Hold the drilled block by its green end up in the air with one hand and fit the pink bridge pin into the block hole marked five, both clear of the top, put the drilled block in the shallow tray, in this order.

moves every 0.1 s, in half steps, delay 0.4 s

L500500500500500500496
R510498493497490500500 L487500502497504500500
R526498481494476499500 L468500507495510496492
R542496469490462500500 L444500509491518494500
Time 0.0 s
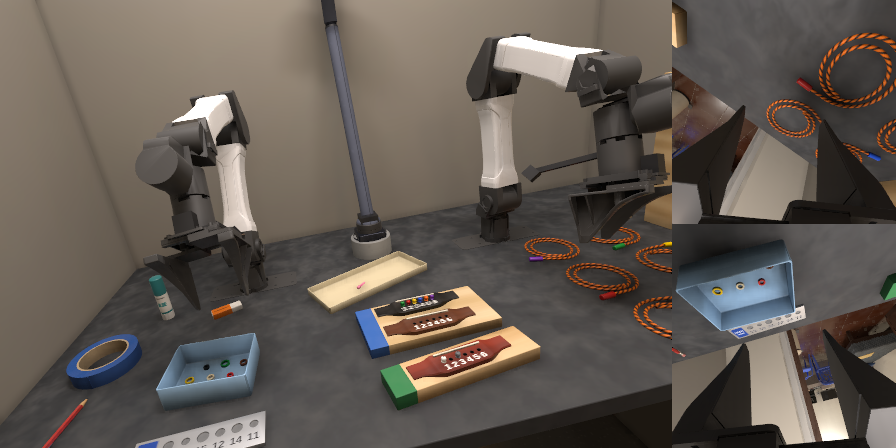C520 R444574373513586450599490508075 L596576389496594465581523554075

R559496459486450498500 L424500512487524492494
R569492451483442498500 L415500513484526492500
R572486449478438497500 L412504513484526492495
R573482448475436496500 L408512516487526492500
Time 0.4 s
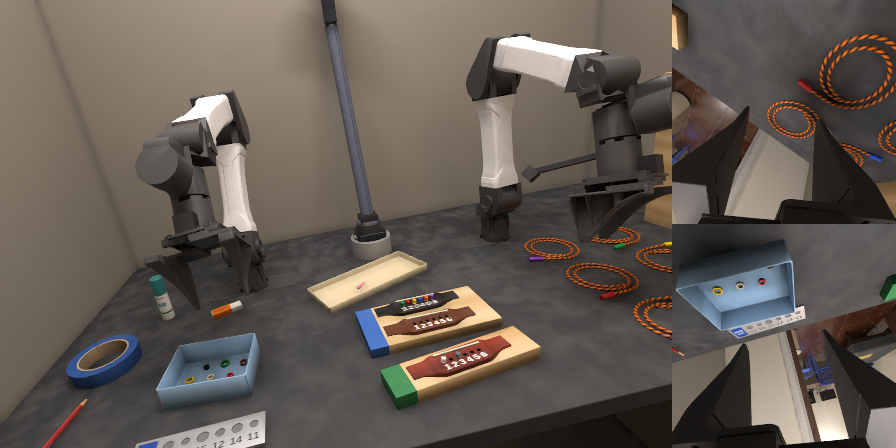C520 R445575373514586450599490511075 L595577389496594465582523552067

R575484447475436496500 L400518520488526494495
R576486448475436496500 L397522522490528493500
R577486450478436497500 L395520523489528496494
R577486453476436495500 L396518520489528496500
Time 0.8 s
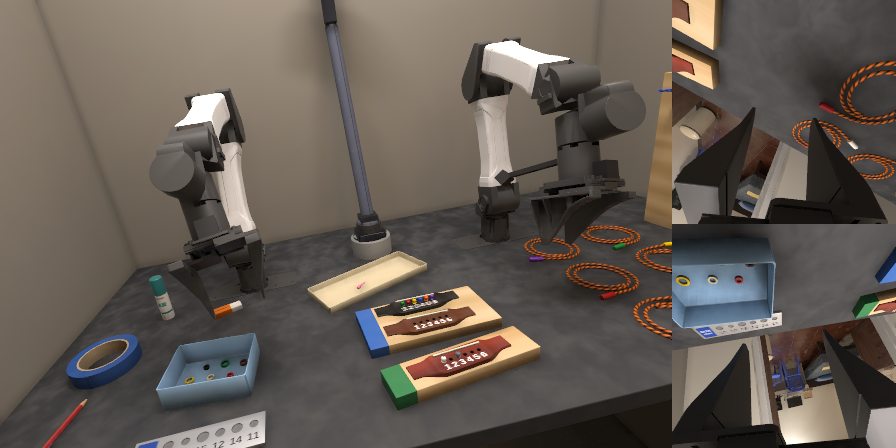C520 R453577370525585453594491534075 L581577393491592462590524536056

R578484454475434496500 L395514516488530497495
R578486454474434495500 L392508516488530497500
R581488458474434495500 L389506515488532497495
R579490459475436493500 L391508521490530497500
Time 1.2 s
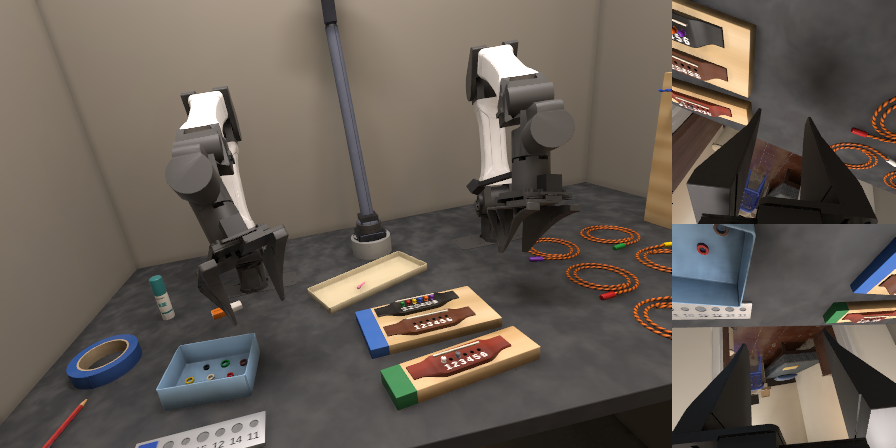C520 R461577367537582457581494558075 L564581397486592462596522517045

R580490460475436493500 L396512528495530494496
R581492465474436492500 L403516530498530491500
R582494469476434491500 L407516532500528487500
R577500480478436491500 L411516528502526486500
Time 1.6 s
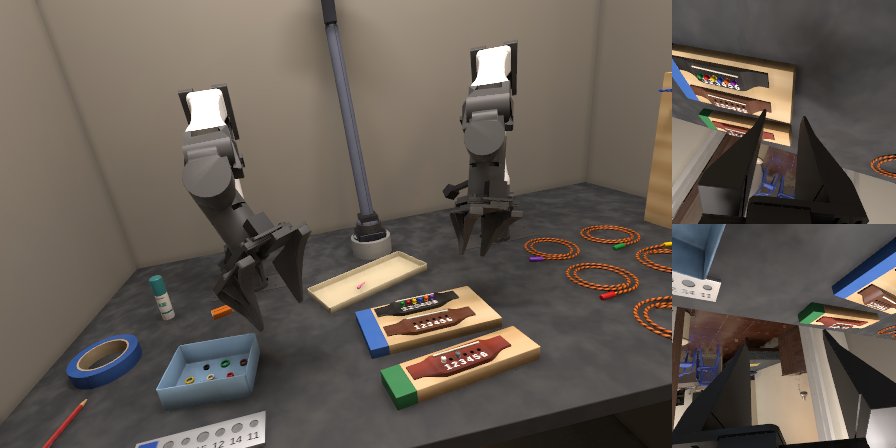C520 R470578363548580463563498578075 L547581402479590462598522496035

R570506488487436492500 L418518531506526481497
R565512494492438493500 L425520533508524477500
R562518499502440496500 L432524533510524473500
R559524509510442497500 L438524534511524472500
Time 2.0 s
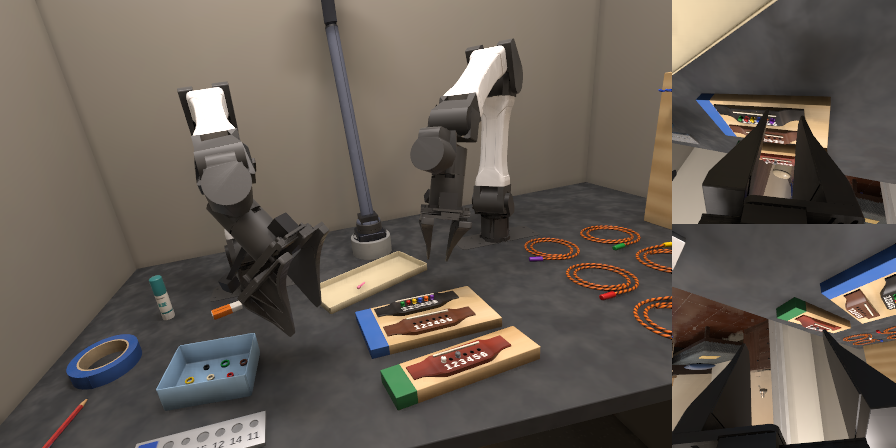C520 R479579361558577472540503591075 L533585409476592469596517478031

R558530514517444500500 L439524533510524470497
R560534513521444502500 L441524531510524470500
R559534509521446502500 L441524529509526471500
R560532500518448501500 L443522525508524474500
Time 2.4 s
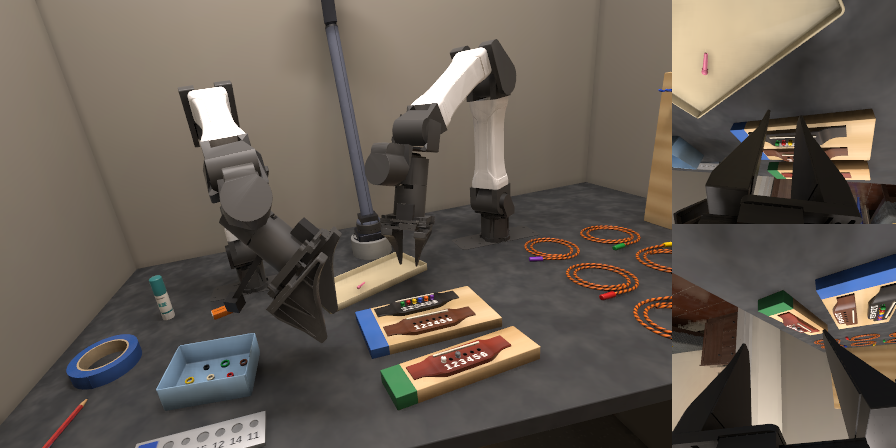C520 R487581358564575485516506598075 L520588414480595475593511464028

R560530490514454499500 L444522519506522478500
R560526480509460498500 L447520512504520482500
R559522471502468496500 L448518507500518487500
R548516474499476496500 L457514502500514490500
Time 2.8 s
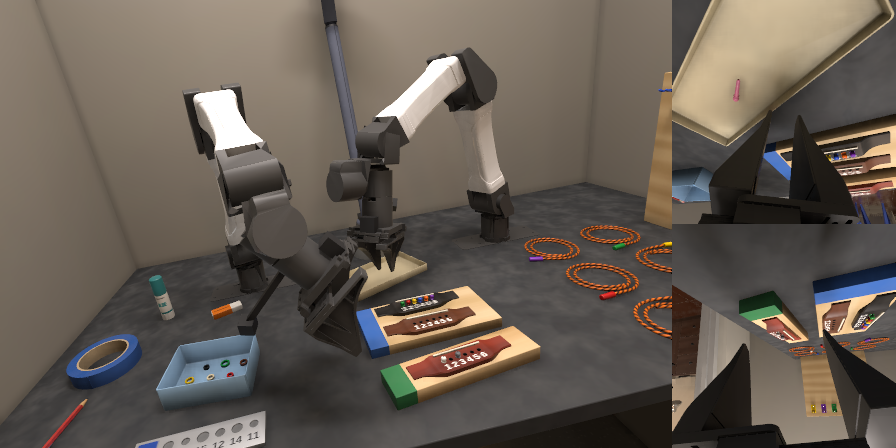C520 R495586357564577505493500600075 L509591419487597482588503452025

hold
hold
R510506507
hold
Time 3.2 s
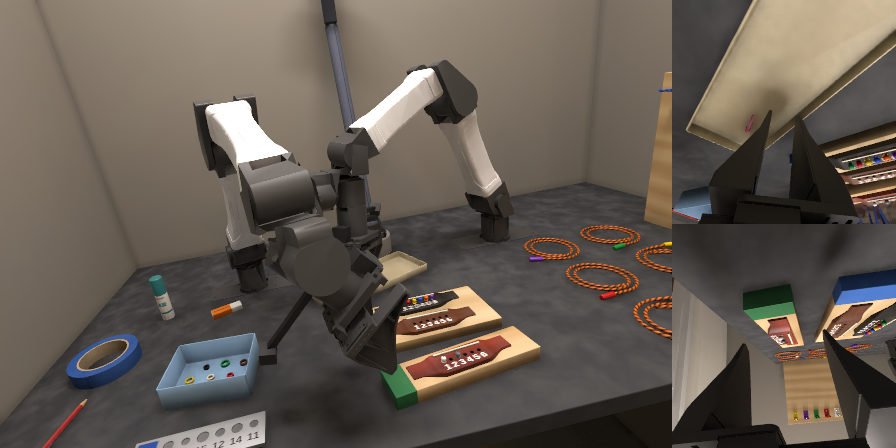C520 R503589351562577516477499597075 L499594421490598485584500445025

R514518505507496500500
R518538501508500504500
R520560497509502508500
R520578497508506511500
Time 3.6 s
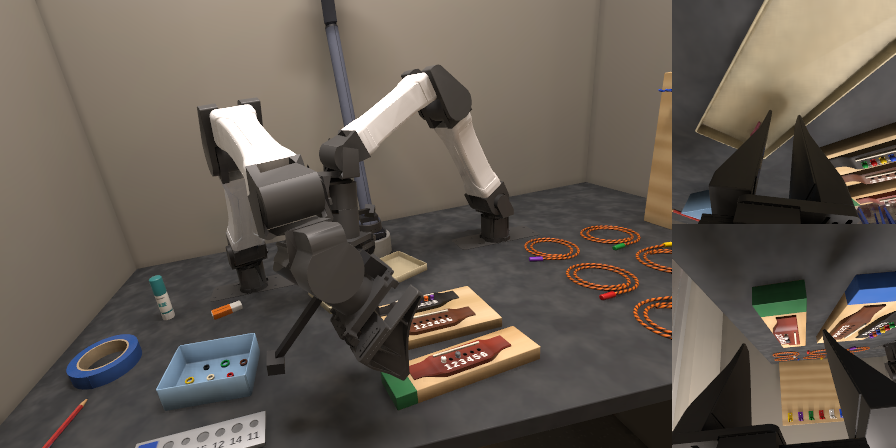C520 R505589349561577517473500596075 L497594421491599486583500444025

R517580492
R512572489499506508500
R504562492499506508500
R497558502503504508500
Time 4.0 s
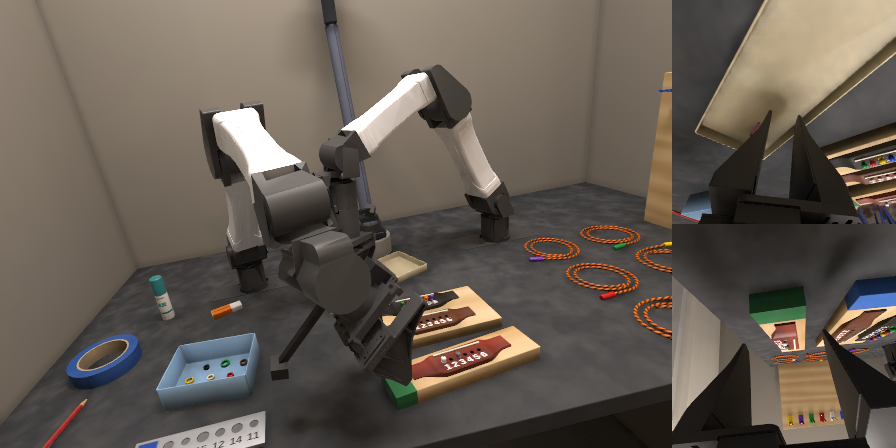C520 R506593350560577520473497596075 L497594421491599486583499444025

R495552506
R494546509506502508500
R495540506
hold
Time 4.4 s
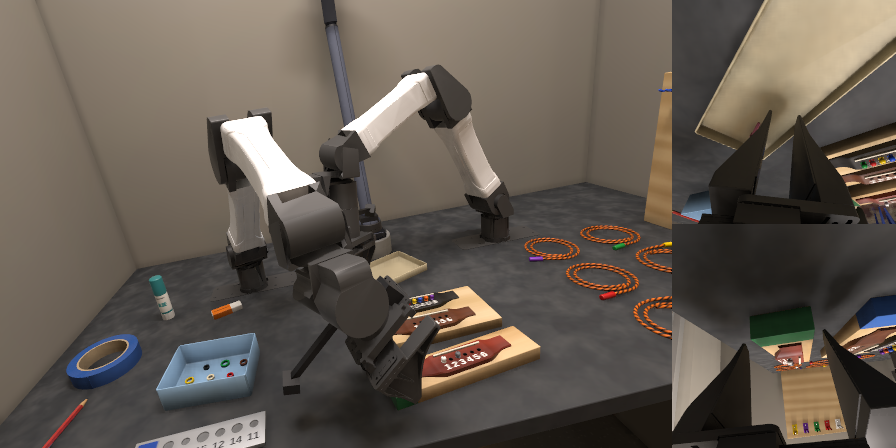C520 R508599349559578519474496597075 L497594421491599486583499444025

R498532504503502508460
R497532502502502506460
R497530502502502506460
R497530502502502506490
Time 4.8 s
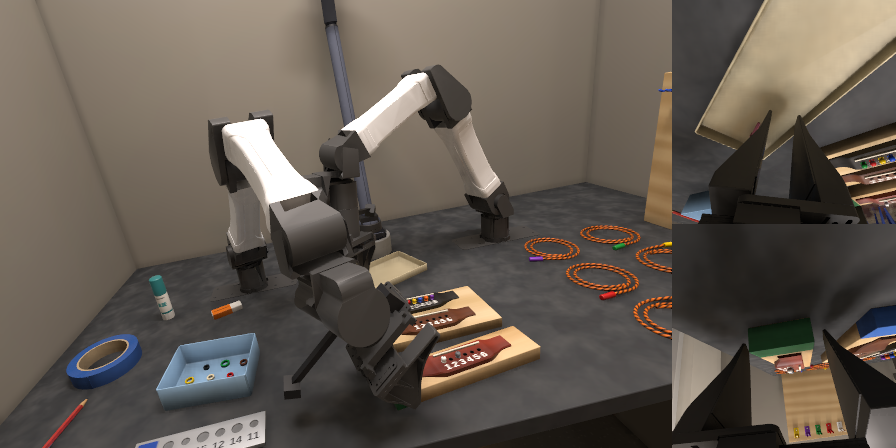C520 R508601350559579520475495597075 L497594421491599486583499444025

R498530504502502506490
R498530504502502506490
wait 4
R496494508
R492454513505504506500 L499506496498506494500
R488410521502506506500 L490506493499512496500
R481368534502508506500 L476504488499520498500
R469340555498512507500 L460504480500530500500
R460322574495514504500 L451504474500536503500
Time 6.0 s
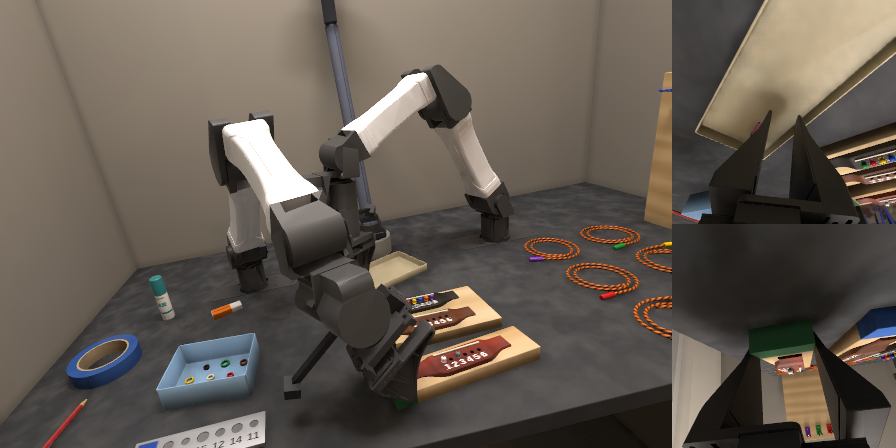C520 R508601350559579520475494597054 L497594421491599486583499444025

R452320590491516502500 L443504473500540503500
R443340607496516501500 L443506473500540503500
R440368614500514503500 L446506478500534503500
R446390605500514503500 L454508482500526503500
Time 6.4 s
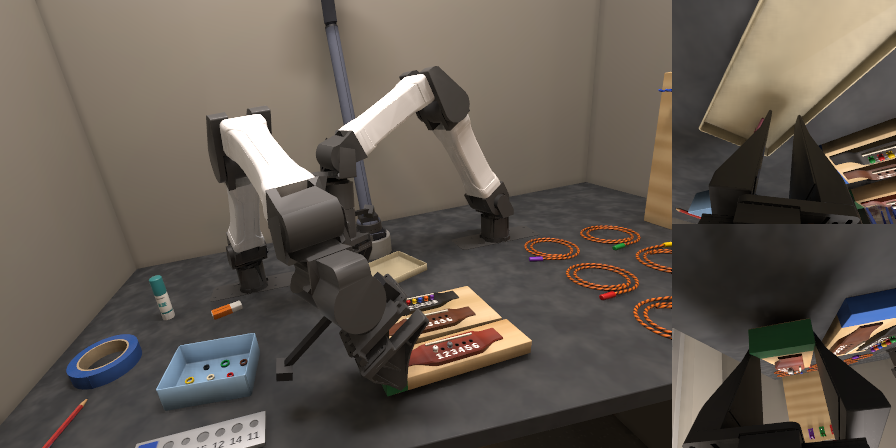C520 R505595353555581521478490597054 L494594419489598485580500440025

R461406581496510501500 L471510491
R475416561492508496500
R485440541
R490464527496504498500
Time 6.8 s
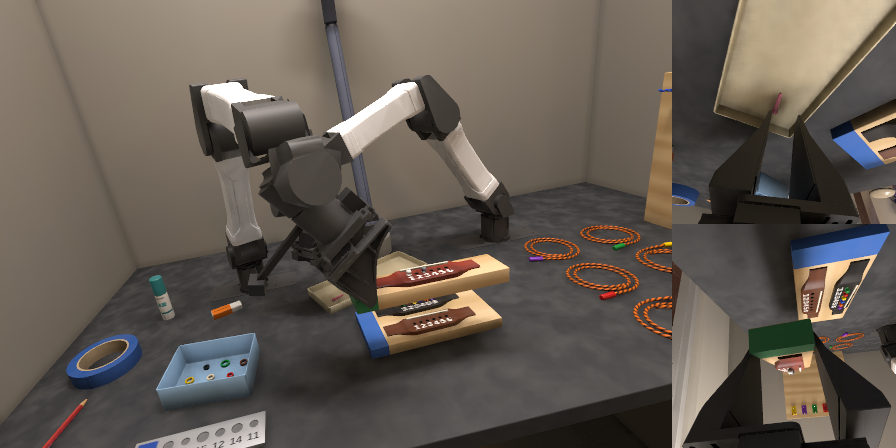C520 R499570364558581511484498599054 L485593414483597484571500429025

R494480519
hold
L498516507505506496497
L492530506503506498500
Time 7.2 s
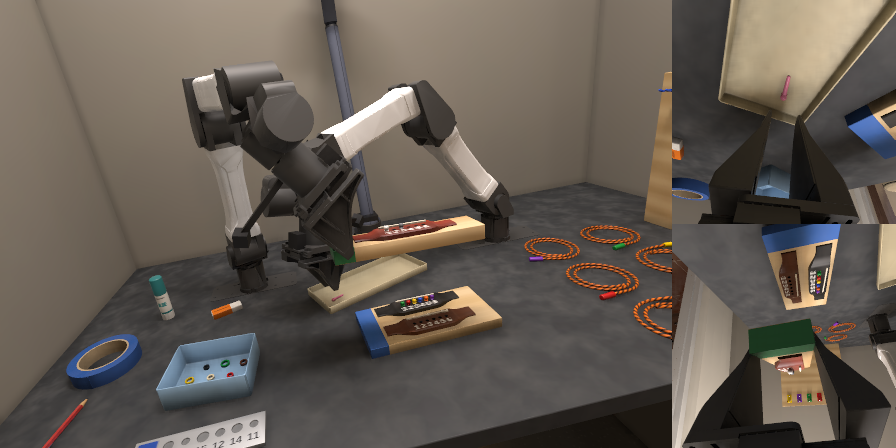C520 R494557373560580506487502599054 L481592412480597483567501425025

L488548504500504500500
L488560504
L491570504499502498500
L495564506
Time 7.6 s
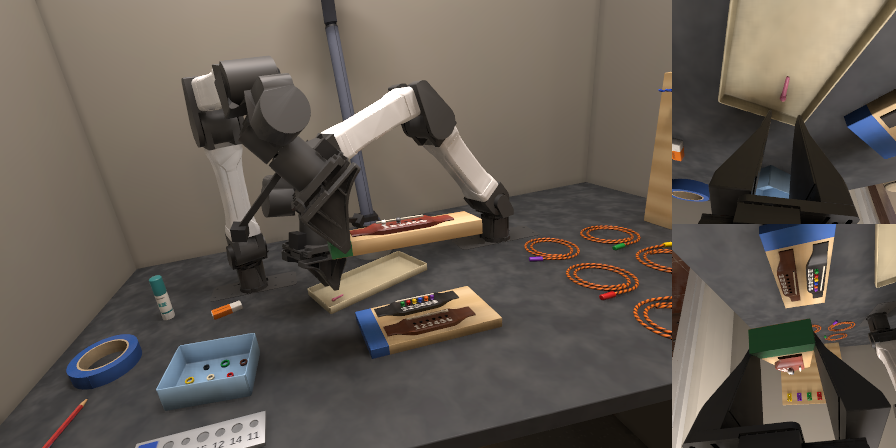C520 R494557373559581506488502599054 L482592412481597483566500425022

L494550505500502497497
hold
hold
hold
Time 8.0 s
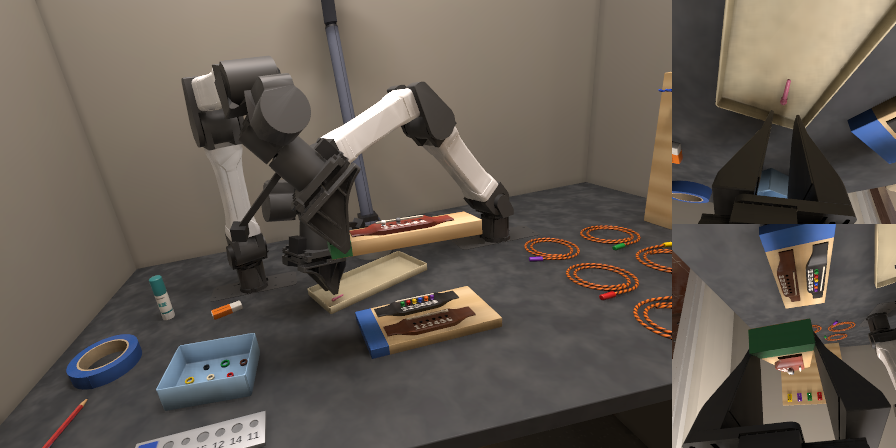C520 R494557373559581506488502599054 L481595412480596483566500425022

L499526506
hold
hold
L499526508503502498500
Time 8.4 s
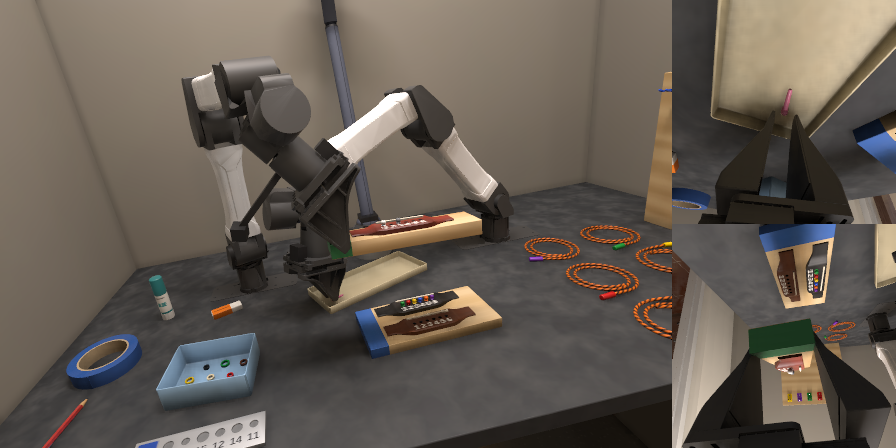C520 R494557373559581506488502599054 L480598412480596483566500425019

L496526511506502501500
L497530512
L500532513
L501530514
L500524513504502499500
L498522511504502499481
hold
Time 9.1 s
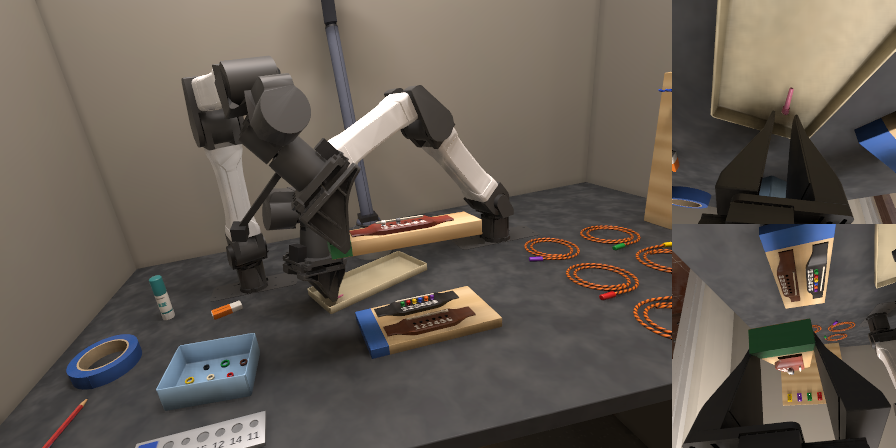C520 R494557373559581506488502599054 L480599412479596483566501425019

hold
hold
hold
hold
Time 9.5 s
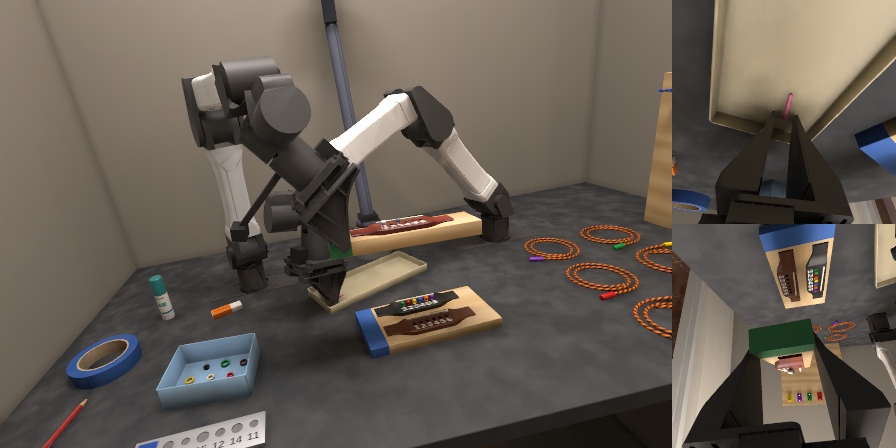C520 R494557373559581506488502599054 L480600412479596483566501425013

L500490503500502500500
L497458492494500505500
L489424476482498513500
L485394459471496521500
L487366445459492533500
L491350437450490540500
L506356438445486543500
L527378443445484541500
L546398448447480537500
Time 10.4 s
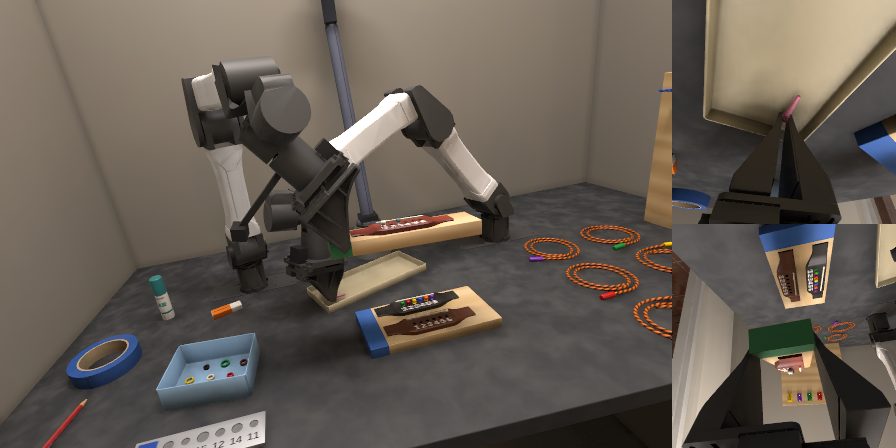C520 R494557373559581506488502599054 L480598411479596481567500425006

L560404450449478535500
L565398447449476538500
L568388444447474539500
L568384444447472542500
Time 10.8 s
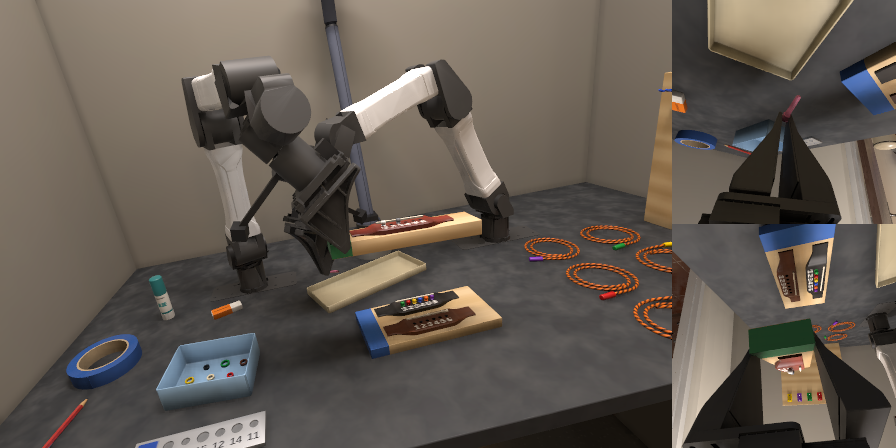C520 R494557373559581506488502599054 L481579405464585461571498429006

L569386449447472542500
L570390453448470541500
L571394458453470540500
L571396458453468540500
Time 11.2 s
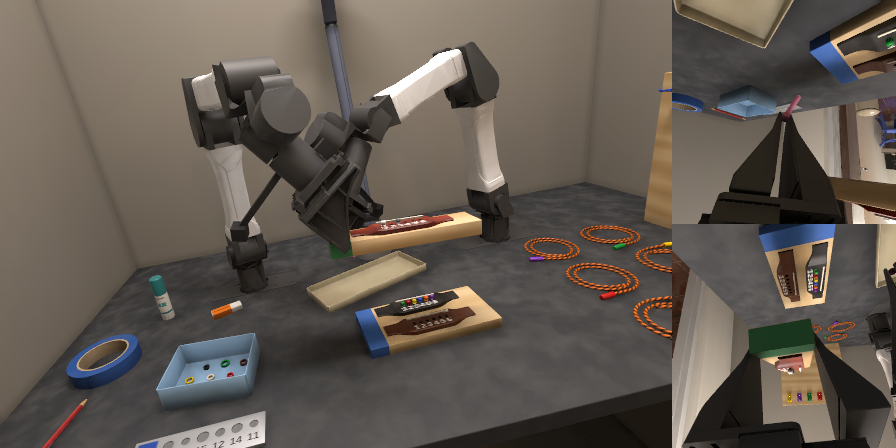C520 R494557373559581506488502599054 L492569401458571443577495437006

L571396458455468541500
L573400458455466541500
L575404460458464541500
L571404462459464543500
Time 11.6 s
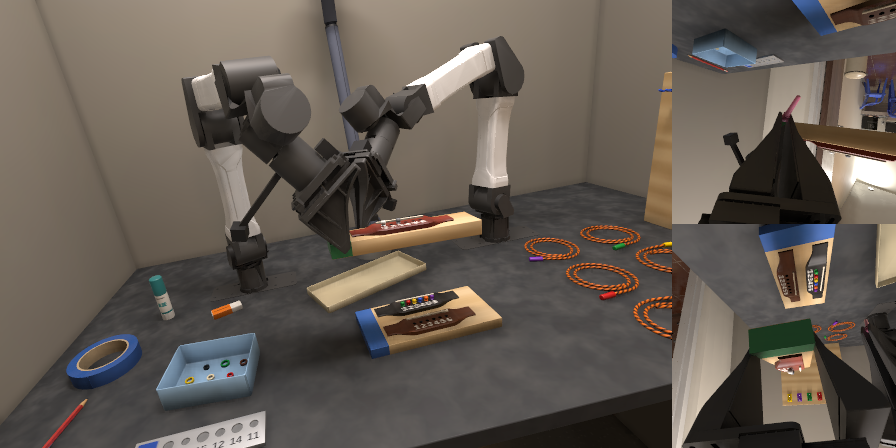C520 R494557373559581506488502599054 L502556397455549426585497447006

L569406466459466543500
L563402468459470545500
L556398468460472547500
L547396465459476548500
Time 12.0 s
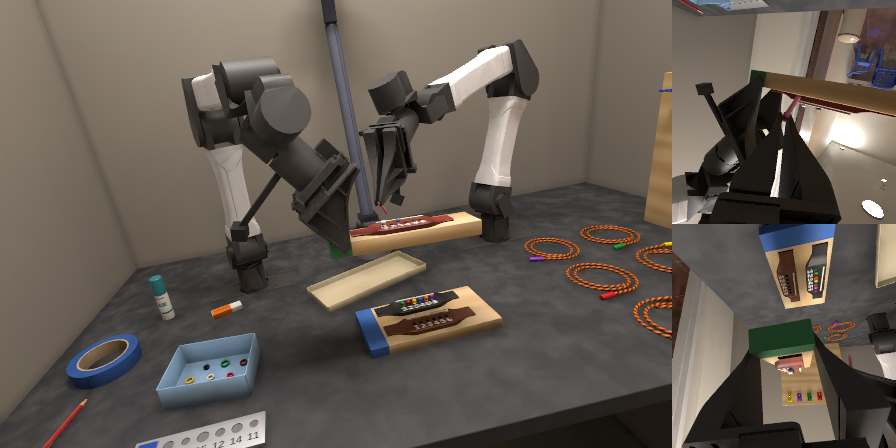C520 R494557373559581506488502599054 L511545393459528413591505459006

L539404459459478548500
L532438446463478537500
L527482435472476523500
L515532429486478505500
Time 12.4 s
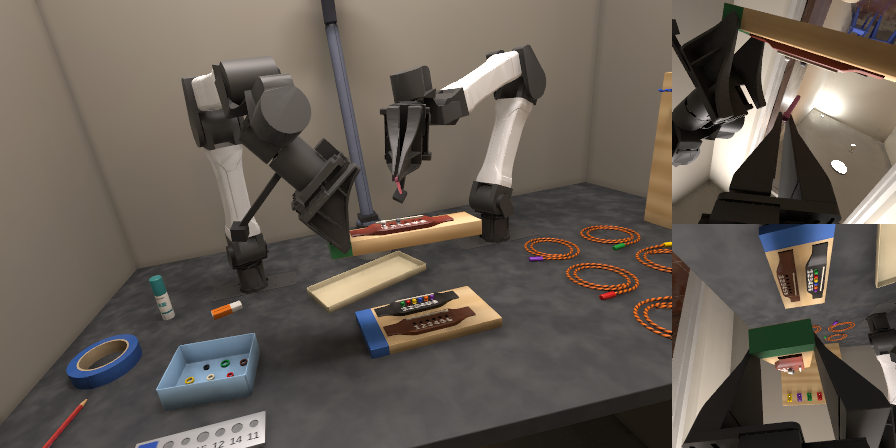C520 R494557373559581506488502599054 L519535389468507406594516469006

L508570437498480491500
L507566455503486488500
L509542476
hold
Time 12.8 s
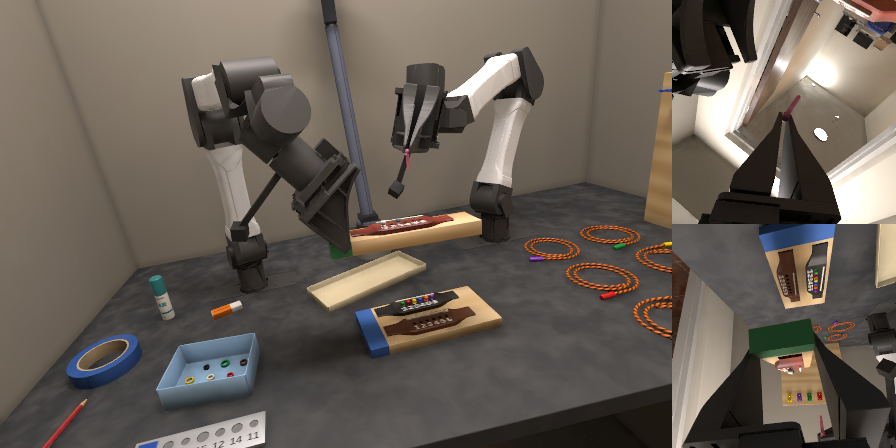C520 R494557373559581506488502599054 L523524383477486404592530474006

hold
L506514498494494505500
L500528503490496510500
L495550506493498510500
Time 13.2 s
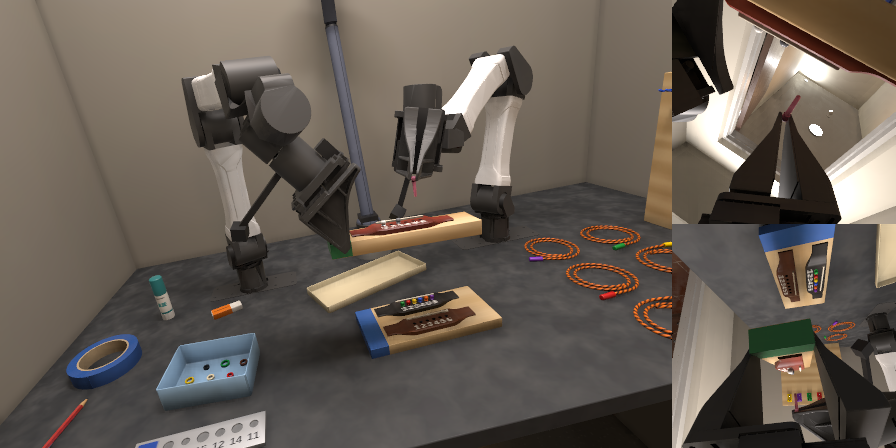C520 R494557374559581506488502599054 L523534375482488402595526480006

L490566507
L492550509
L495524506496500505500
hold
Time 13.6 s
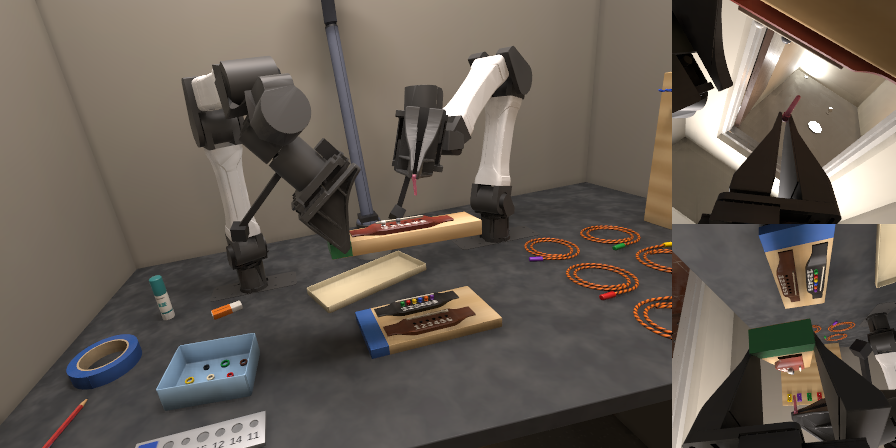C520 R494557374559581506488502599054 L523533375483485403594528480006

L502498503496498505500
hold
hold
R502486509498500497500 L500506503502500506500
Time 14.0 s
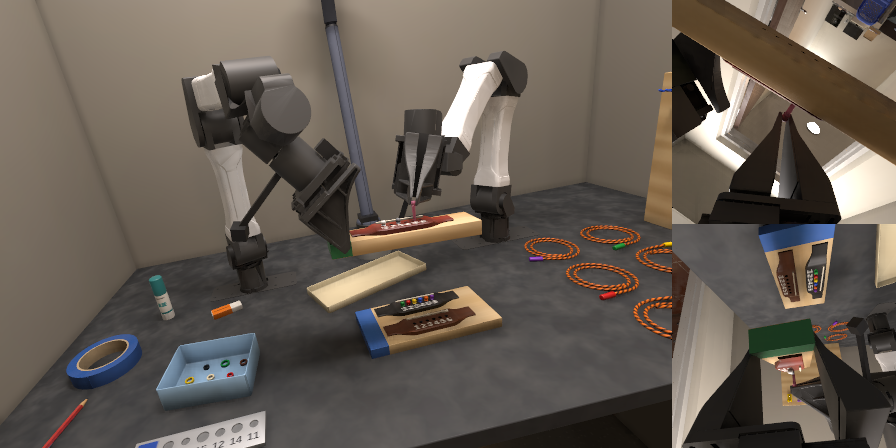C520 R494557374559581506488501599054 L521542376483484403593529479006

R502486506 L498506501502500509500
hold
R505486506499500496500
R510484510501502492500 L501518502505498496500
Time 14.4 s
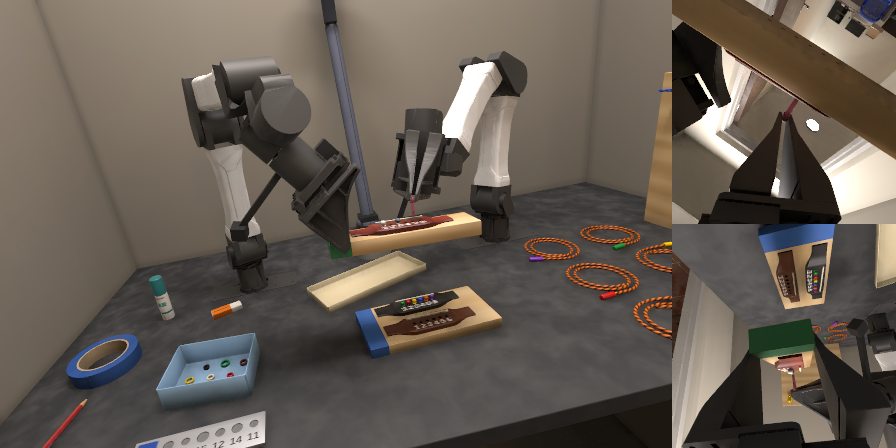C520 R494557374559581506488501599054 L521540376483483403593530478006

R515482514504502489500 L503530500506498485500
R516480515506502488500 L504534502508498481500
R518480517506502488500 L506538501510498480500
R518480517506502488500 L506536501510498480500
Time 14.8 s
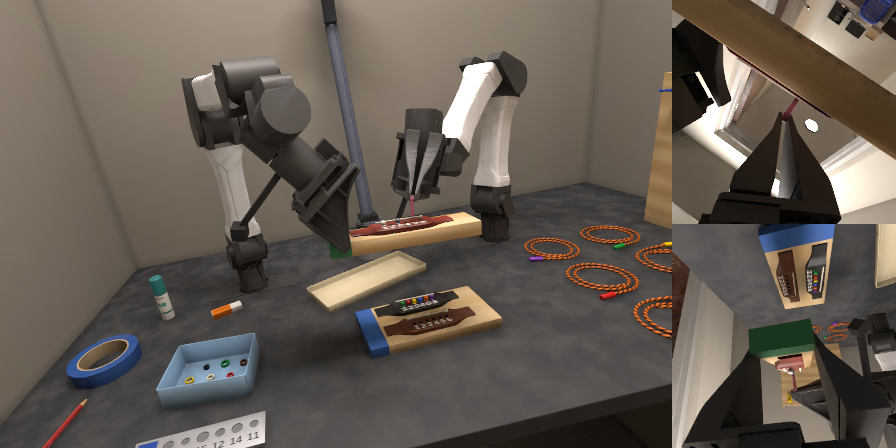C520 R494557374559581506488501599054 L521540376483483403592532478006

L506532501
hold
L504526502
R515478514
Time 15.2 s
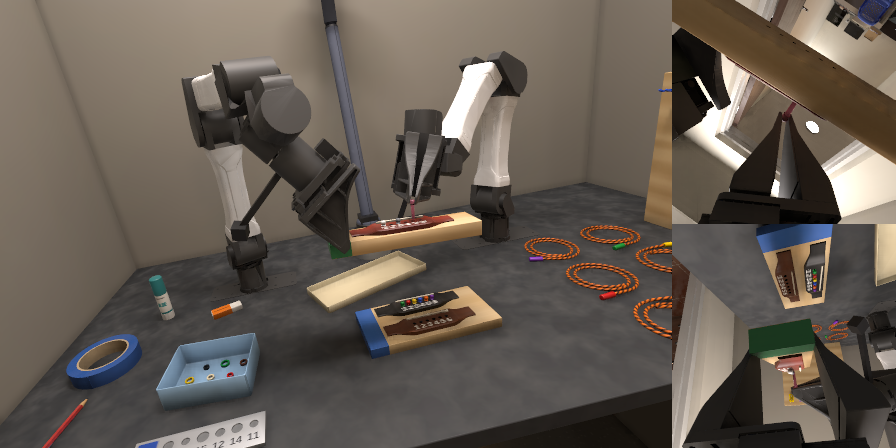C520 R494557374559581506490500599054 L521542376482485403593529479006

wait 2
R516480508496492488500 L502520503506500495500
R515482504493488488500 L500514503507500502500
R514482502492488489500 L500514503505500504500
R514482502494490489500
L501516502504500499500
L502518503505500496500
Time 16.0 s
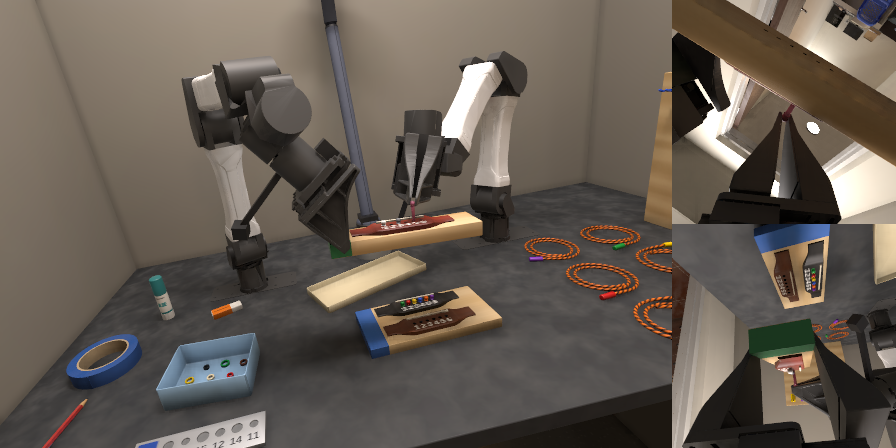C520 R494557374559581506491499600054 L521542376482485403593529479006

R516482505 L502520503506500495500
R516482505499494488500
L501522502508500494500
L501520502
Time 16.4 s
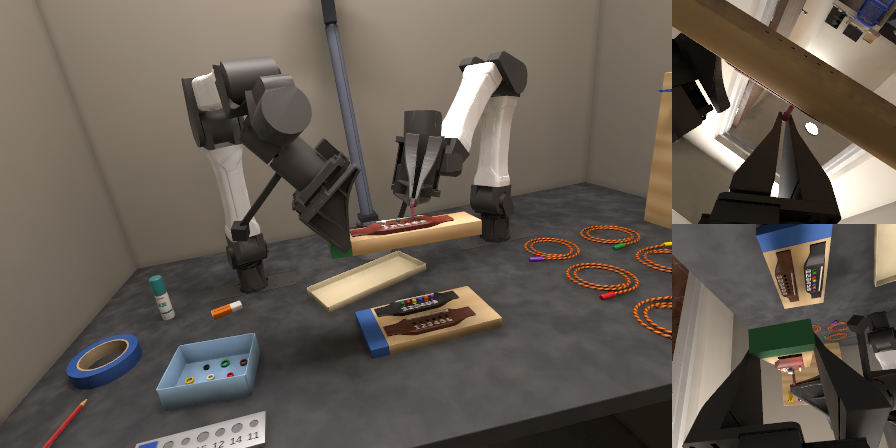C520 R494557374559581506488501599054 L521542376482485403593530479006

R515482506
hold
hold
L501514502505500496540
hold
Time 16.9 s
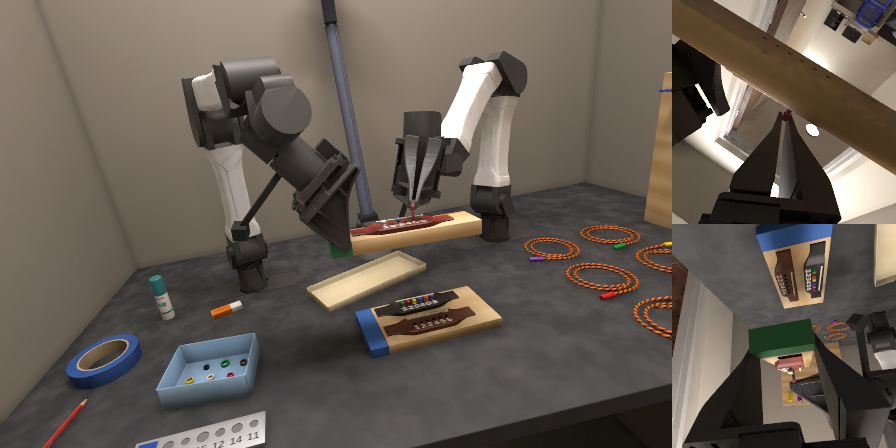C520 R494557374559580507488500599054 L521543376482487403593529479006

hold
hold
L506506511504498505500
L513496530502496516500
L516490545503496530500
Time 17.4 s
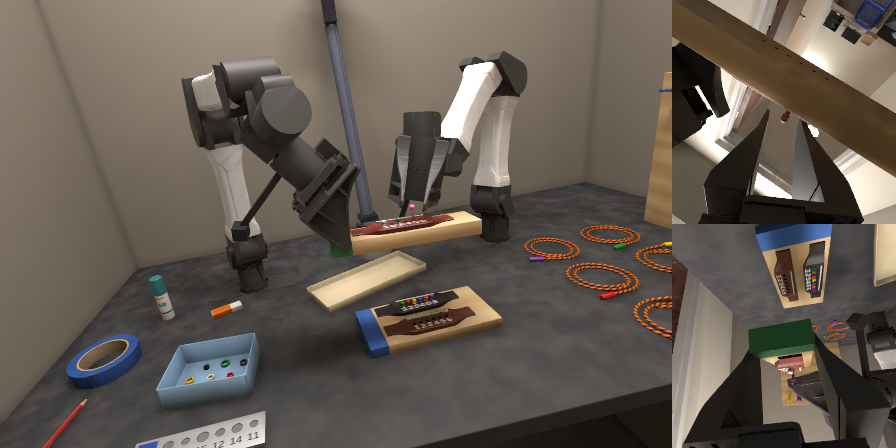C520 R494557374559580507488501599054 L521544376482487402593529479040

L519484553501496544500
L517480547500494557500
L516482535501492564500
L510490530501492569500
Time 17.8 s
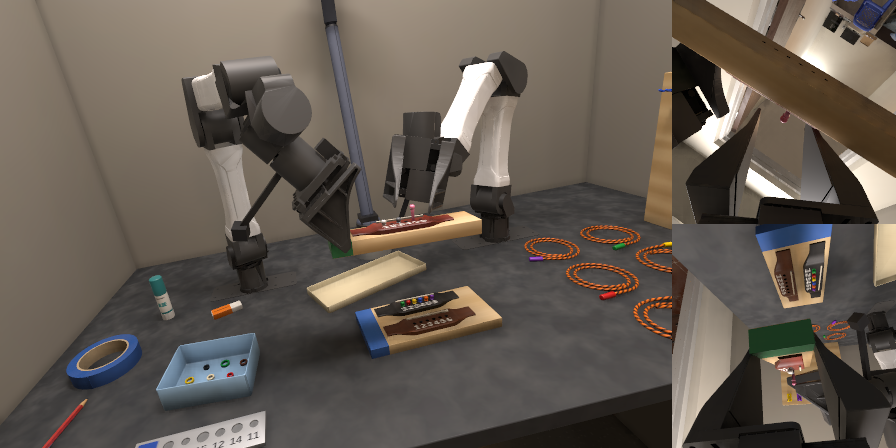C520 R494557374559580507488501599054 L521544377482488402593530479046

L507496530502494570500
L503504530504498572503
L498514531506500572500
L495522526509502568504
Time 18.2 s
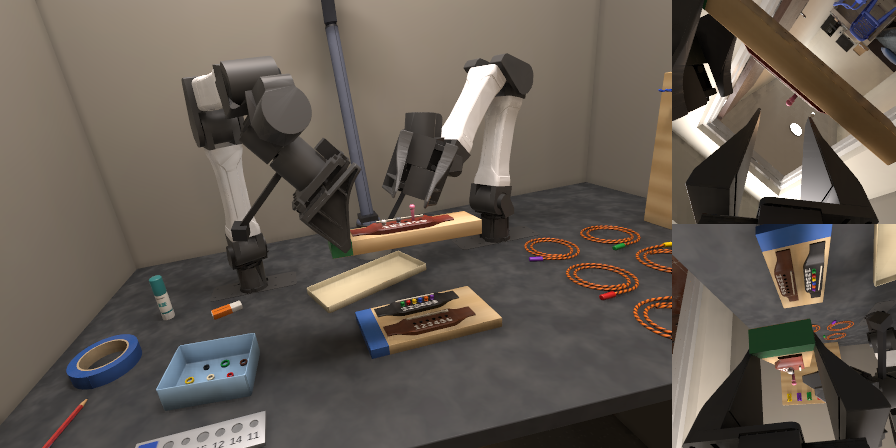C520 R494557374559580507488501599054 L521543384485486402586547480046

L496524521510504567500
L501520512509502568505
L508516504508500571500
L512514499508498571504
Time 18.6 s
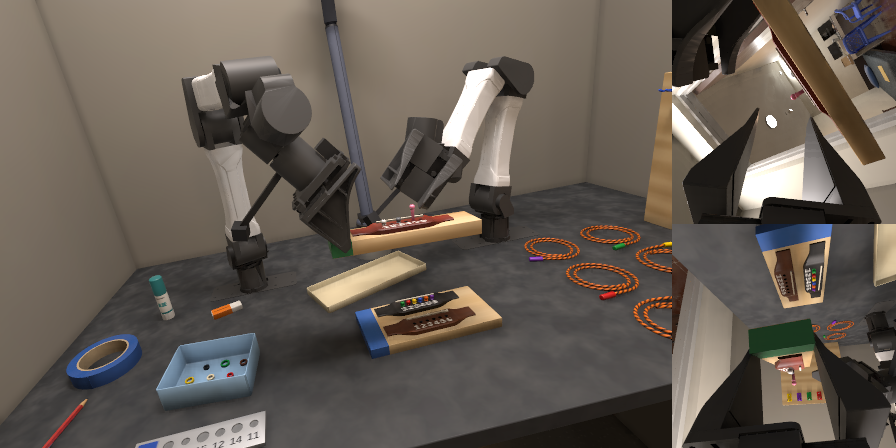C520 R494557374559580507488501599054 L521544388489484402569570481053

L513512498508498571500
L515510496508498571505
L512512496508498571500
L512514496509498568505
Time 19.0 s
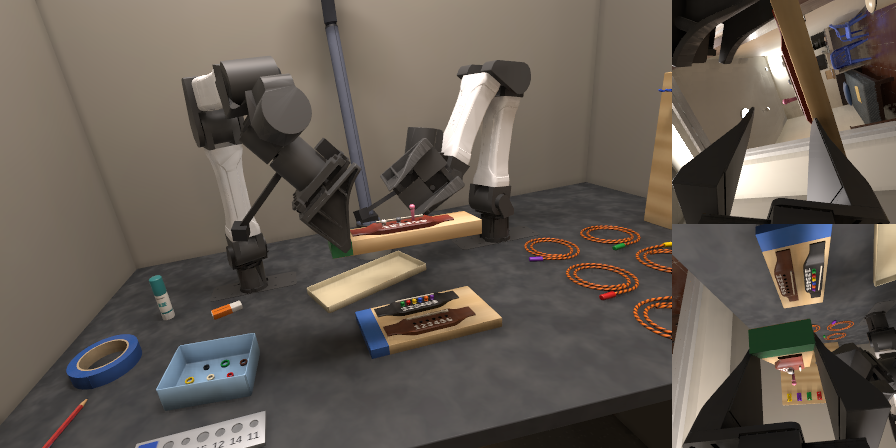C520 R494557374559580507488501599054 L520547390491486401548586484062

L512518493509498566500
L514520495509498558503
L512522496509496548500
L512522496506496535500
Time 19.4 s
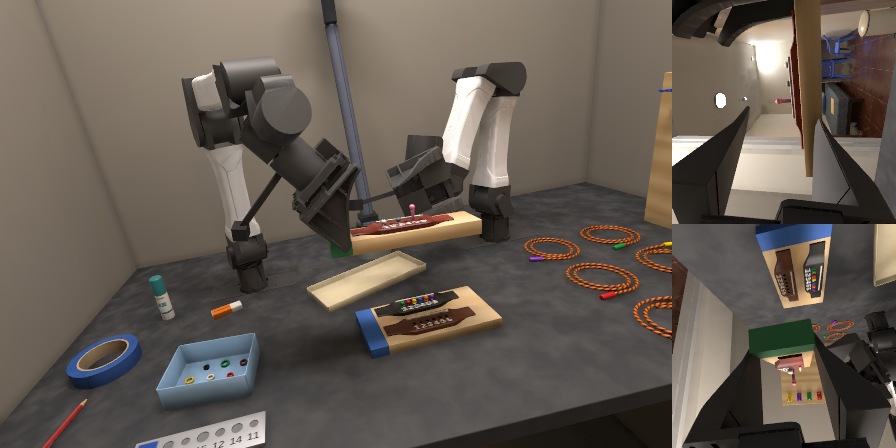C520 R494557374559580507488501599054 L520549389494488401521597487072

hold
hold
hold
hold
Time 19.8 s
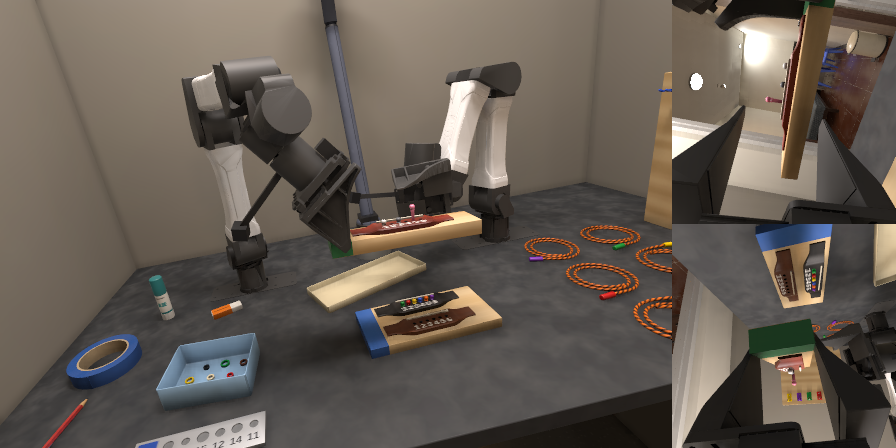C520 R494557374559580507488501599054 L520551389496491401498600491075

L505506484506498505500
L497504470510500503500
L487502452512504499500
L474490442510508500500
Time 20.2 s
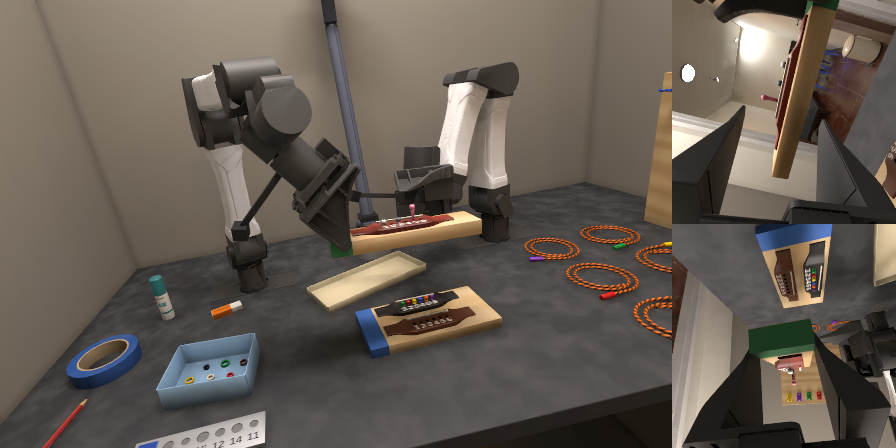C520 R494557374559580507488501599054 L520552389496492400492599492075

L470482440507512502500
L475486439
L486496438504506502500
L493504440504500499500
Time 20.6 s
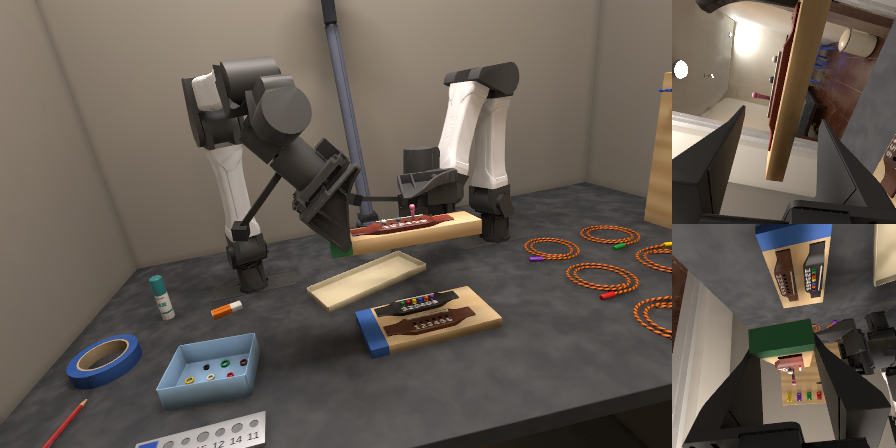C520 R494557374559580507488501599054 L521553385498495400493600495075

L493510453504500499500
hold
L491506484
hold
